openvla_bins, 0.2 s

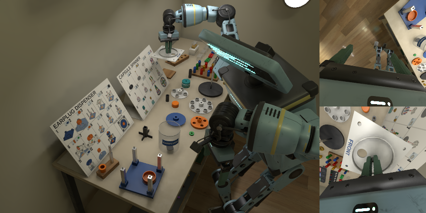R 52 -336 1616, 0 77 63, -97 16 -20, 7. L 175 193 861, -1 77 64, -23 -62 75, 110. Base. Camera 1048, 1 -78 -63

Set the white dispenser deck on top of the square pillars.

124 134 122 129 127 126 0 128 128 128 128 128 128 255 128 128 128
